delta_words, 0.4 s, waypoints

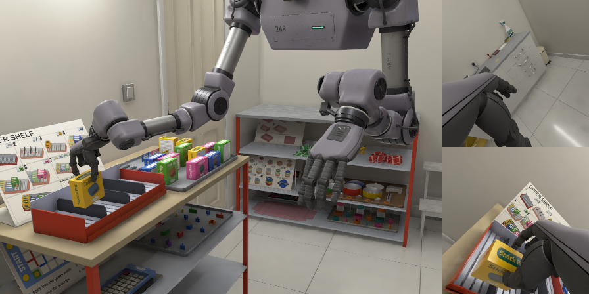R -395 372 1153, -3 99 15, -86 -10 50, 24, tips 16 20 124, 23 73 126, 5 45 63, -12 43 56, -28 40 51. L 197 288 766, 0 100 0, 72 0 70, 96, tips 15 12 123, 26 -105 124, 5 -106 125, -16 -106 122, -40 -102 103. Base. Camera 558, 0 25 97, 100 1 0

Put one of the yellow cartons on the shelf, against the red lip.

R right 1 down 1 away 3 tipaway 0 close 15t502514497i499486497m500500500r500500500l500500500 L right 1 down 1 away 2 tipaway 0 B515505500
